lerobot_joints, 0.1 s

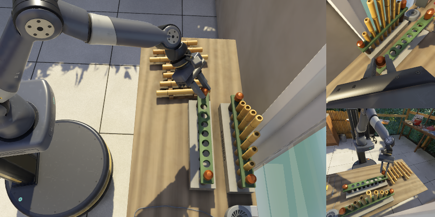R joints -7 49 64 131 -46 -102, 726 -34 181, 53 -47 -71, -67 -74 0, 27. Torso joints 478. Base. Camera 508 -436 903, 9 44 -89, 99 -15 3
{"j1.pos": -7.3, "j2.pos": 48.7, "j3.pos": 63.9, "j4.pos": 131.5, "j5.pos": -45.8, "j6.pos": -102.4, "grip.pos": 24, "t1.pos": 478.4, "forward.pos": 0.0, "left.pos": 0.0, "turn_left.pos": 0.0}

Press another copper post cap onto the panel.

{"j1.pos": -8.4, "j2.pos": 51.0, "j3.pos": 61.8, "j4.pos": 131.3, "j5.pos": -46.1, "j6.pos": -101.9, "grip.pos": 1, "t1.pos": 478.5, "forward.pos": 0.1, "left.pos": 0.1, "turn_left.pos": 0.0}
